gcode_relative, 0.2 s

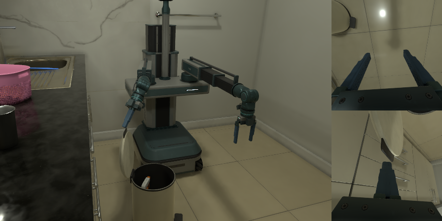R 588 -409 645, 43 -51 -74, 77 64 0, 0. L 793 170 583, 0 0 -100, 0 100 0, 80. Camera 1754 -562 1188, -89 28 -37, 30 95 2

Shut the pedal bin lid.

T1 G91 G1 X-6.4 Y-17.7 Z-4.6 A1.5 B1.0 C-0.4 S0.0
